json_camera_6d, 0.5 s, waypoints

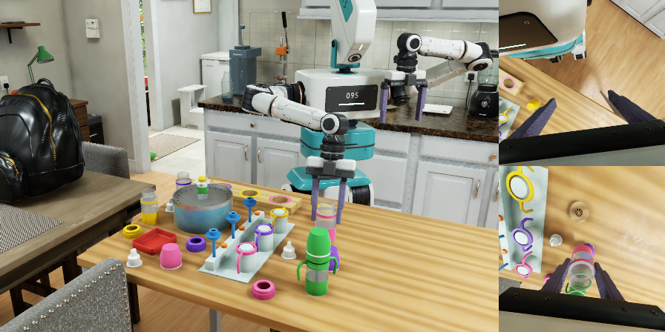R 213 144 1316, -8 99 9, 96 10 -28, 57. L 531 -168 1664, 0 94 34, 97 -8 22, 128. Base. Camera 715, 0 -94 -33
{"right": {"position": [0.213, 0.144, 1.316], "rotation": [0.282, -0.066, 0.957, 0.956, 0.098, -0.275], "gripper": 0.057}, "left": {"position": [0.531, -0.168, 1.664], "rotation": [-0.229, -0.328, 0.916, 0.973, -0.077, 0.216], "gripper": 0.128}, "base": [0.000, 0.000, 0.000]}

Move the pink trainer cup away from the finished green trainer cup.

{"right": {"position": [0.315, 0.172, 1.363], "rotation": [0.282, -0.068, 0.957, 0.957, 0.095, -0.275], "gripper": 0.049}, "left": {"position": [0.531, -0.168, 1.664], "rotation": [-0.229, -0.327, 0.917, 0.973, -0.076, 0.217], "gripper": 0.128}, "base": [0.000, 0.000, 0.000]}
